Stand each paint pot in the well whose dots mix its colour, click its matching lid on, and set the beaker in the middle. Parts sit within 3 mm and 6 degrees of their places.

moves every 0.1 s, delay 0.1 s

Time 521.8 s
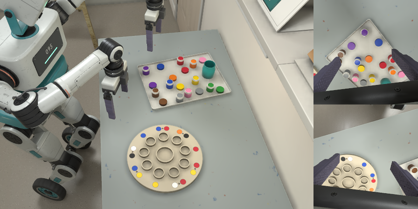C551 R464725436500600500528500596128e409670386 L498721525500600500527500596128e449666580

hold
R500498500 L500498500
R500492500e500492500 L500492500e500492500
R500483500e500483500 L500484500e500483500
R500477500e500478500 L500477500e500478500
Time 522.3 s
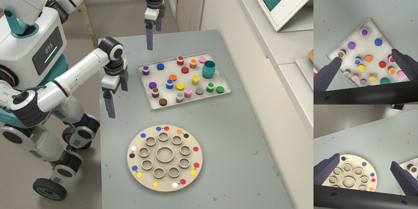C551 R464723436500600500528500596128e409669386 L498718525500600500527500596128e449665580

R500474500e500477501 L500473500e500477499
R500476500e500477501 L500475500e500478499
R500478500e500479500 L500479500e500479500
R500480500e500480500 L500481500e500479500
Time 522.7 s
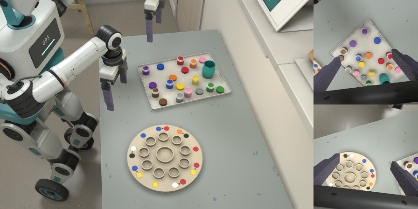C551 R464712436500600500528500596128e409659386 L498707525500600500528500596128e449655580

R500481500e500480500 L500481500e500480500
R500482500e500480500 L500481500e500481500
R500485500e500482499 L500485500e500482501
R500492500e500489499 L500492500e500488502
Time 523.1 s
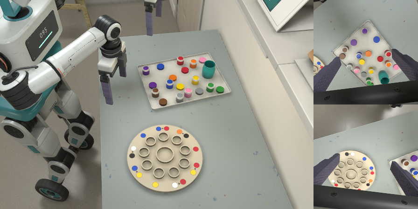C551 R464703436500600500528500596128e409650386 L498699525500600500528500596128e449646580

hold
hold
L500500500
hold
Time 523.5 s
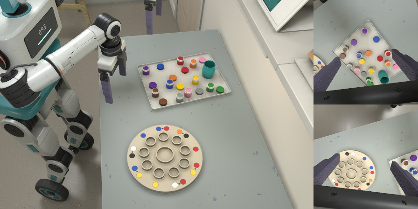C551 R464702436500600500528500596128e409647386 L498698525500600500527500596128e449643580

hold
B500500496
B500500485
B500500472
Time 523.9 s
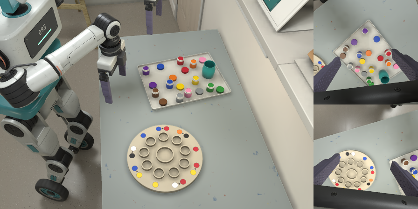C551 R463702435500600500529500596128e409647386 L498698524500600500528500596128e449643580

B500500460
R499500498 L500500498 B500500449
B500500440
B500500433
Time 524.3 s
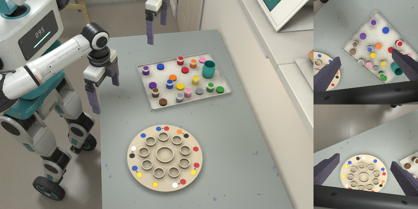C551 R454702422500600500541500591128e396647380 L501698505500600500541500591128e458643569

L500499499 B500500428
B500500426
B500500426
B500500429
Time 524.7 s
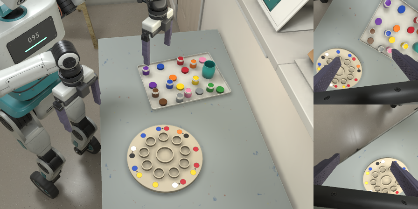C551 R434702400500600500563500578128e364647374 L500698468500600500562500578128e475643538

B500500434
B500500441
B500500450
L500500501 B500500462
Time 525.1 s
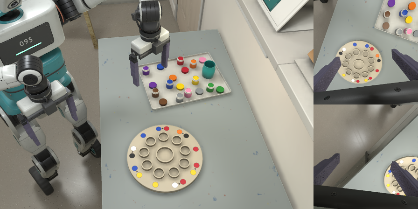C551 R417702389500600500575500567128e346647375 L494698445500600500575500567128e481643521

B500500474
R501500501 L501500501 B500500487
R502500501 L501500502
hold
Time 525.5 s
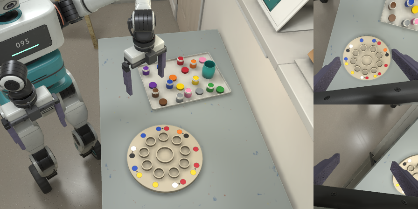C551 R410702385500600500579500561128e336647376 L490698436500600500579500561128e483643510

hold
hold
L500500500500500500460
L502504503500498500460
L506508507500495500460
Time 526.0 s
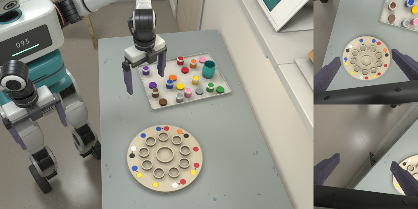C551 R411702385500600500579500561128e337647376 L490698437500600500579500562128e483643511

L511515513500492500500
L515521519500488500500
L518526524500485500500
L520529526500484500500
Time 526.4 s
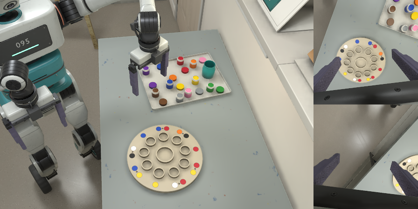C551 R411702385500600500579500561128e337647376 L496706444500600500568500573128e486648519

L521531527500483500460
L521531527500483500460
L521530527500483500466e502513520
L521530526500483500500e500511520
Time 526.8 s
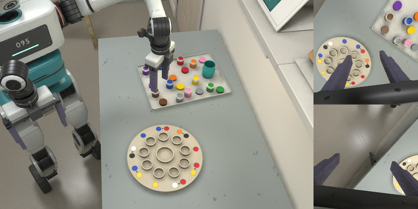C551 R411702385500600500579500561128e337647376 L504718454500600500550500587059e488654527

L521530526500483500500
L521530527500483500500
L521530527500482499500
L521530527501483499500e500519515
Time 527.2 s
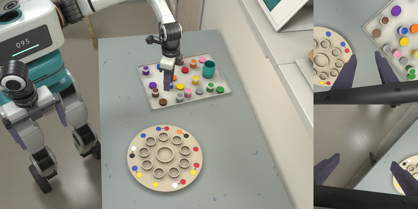C551 R411702385500600500579500561128e337647376 L515733467500600500522500597046e488662538

L521530526501483500500
L521530526500483500500
L518531523500486499500
L514531518500489499500
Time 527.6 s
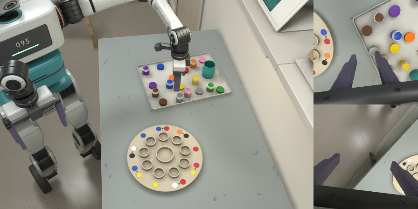C551 R411702385500600500579500561128e337647376 L523744477500600500499500600046e488667542

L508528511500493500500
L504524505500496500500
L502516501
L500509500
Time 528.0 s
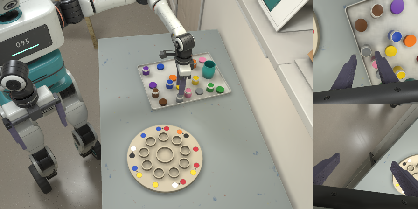C551 R411702385500600500579500561128e337647376 L527758483500600500487500599046e488671543

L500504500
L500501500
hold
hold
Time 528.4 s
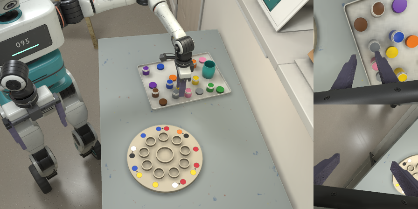C551 R411702385500600500579500561128e337647376 L527760483500600500487500599046e488672543

L498501502500498500500
L496502505500495500500
L494505509500492500500
L493509512500489500500
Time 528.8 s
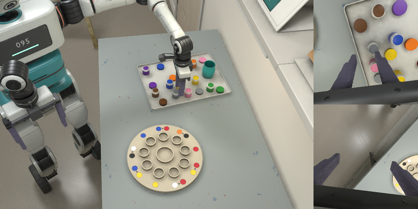C551 R411702385500600500579500561128e337647376 L526760484500600500482500598046e487672544

L493514512500489500500
L494516510500491500500
L496514506500495500500
L498510502
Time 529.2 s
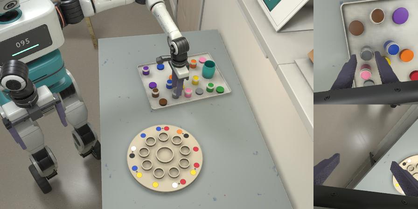C551 R411702385500600500579500561128e337647376 L524766489500600500468500595046e486674549

L500505500
L500501500500500500500
hold
hold
L500505500
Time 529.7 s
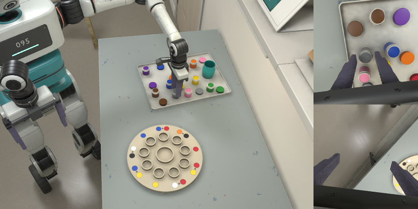C551 R411702385500600500579500561128e337647376 L523768489500600500467500594046e486675549

L500510500
L500510500
L500508500
hold
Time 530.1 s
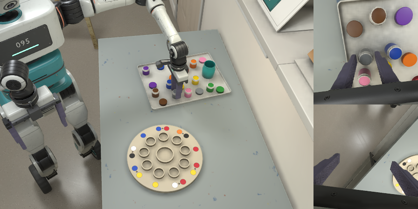C551 R411702385500600500579500561128e337647376 L523771489500600500467500594046e486675548

hold
hold
L500500500500500500484
hold
hold
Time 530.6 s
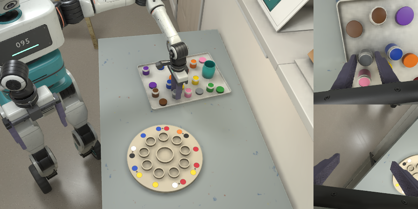C551 R411702385500600500579500561128e337647376 L523772489500600500467500594046e486675548

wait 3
L500500500500500500494
hold
hold
L500493500
L500486499
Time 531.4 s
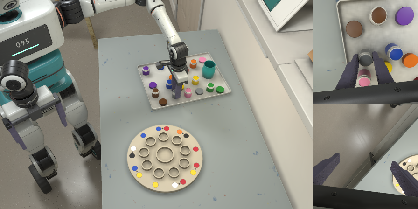C551 R411702385500600500579500561128e337647376 L523772489500600500467500594034e486675548

L498478496
L495474491500499500500
L490478476
L484486462500499500500
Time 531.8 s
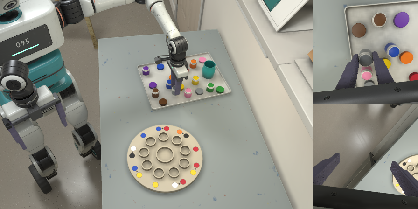C551 R411702385500600500579500561128e337647376 L522762486501600500466500594034e486674549

L480493454500498500500
L479496451500498501500
L478497450500498501500
L478497450e506492459
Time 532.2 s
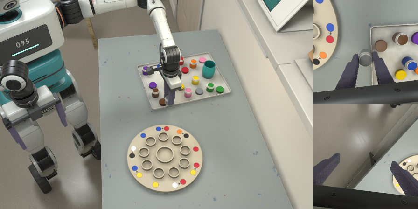C551 R411702385500600500579500561128e337647376 L513759466500600501464499593034e490671536

L478497451499498500500e504493457
L479496451e501494458
L479496450499498500500
L479497450
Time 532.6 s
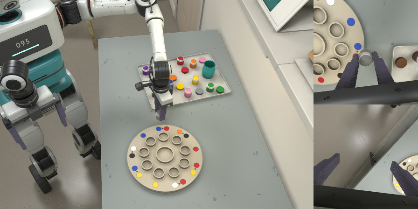C551 R411702385500600500579500561128e337647377 L503758444500600500461500592034e491668517

L479497450500498500500
L479497451
L480497454499498499500
L482499459
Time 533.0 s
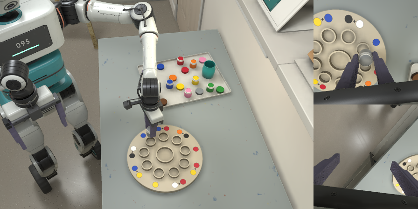C551 R411702385500600500579500561128e337647377 L493756422500600501459499591034e487669496

L486506468499499500500
L491513479
L496514489
L499510496
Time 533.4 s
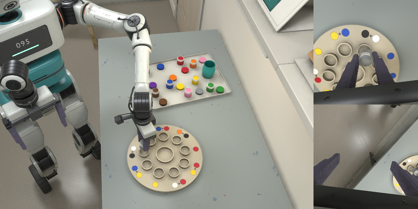C551 R411702385500600500579500561128e337647377 L487760410500600500457500590034e482672483

hold
hold
hold
hold
L500503500
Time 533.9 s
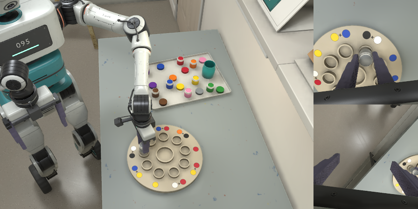C551 R411702385500600500579500561128e337647377 L487762410500600500457500590034e482673482

L501506499
L501509499
L500510500
L499510500
